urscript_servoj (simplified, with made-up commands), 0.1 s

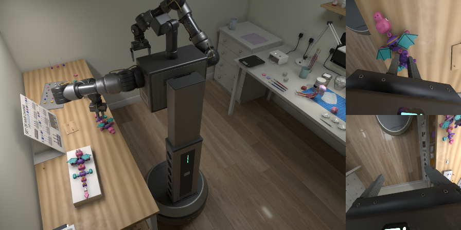R joints 141 -11 -129 99 -33 43 -156, 456 34 417, 0 0 -100, 0 100 0, 110. L joints 62 65 -90 116 -71 -21 110, 365 410 81, 0 0 -100, 45 89 0, 22. Torso joints 827. Base. Camera -1025 538 1299, 66 -33 -68, -45 -89 0
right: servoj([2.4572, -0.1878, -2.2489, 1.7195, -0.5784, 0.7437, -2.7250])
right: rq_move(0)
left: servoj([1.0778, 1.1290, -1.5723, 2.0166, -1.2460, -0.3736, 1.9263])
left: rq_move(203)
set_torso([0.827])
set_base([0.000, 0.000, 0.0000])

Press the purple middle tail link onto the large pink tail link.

right: servoj([2.4560, -0.1877, -2.2496, 1.7191, -0.5780, 0.7436, -2.7254])
left: servoj([1.1126, 1.0515, -1.5407, 1.8006, -1.2572, -0.2957, 2.1215])
left: rq_move(255)
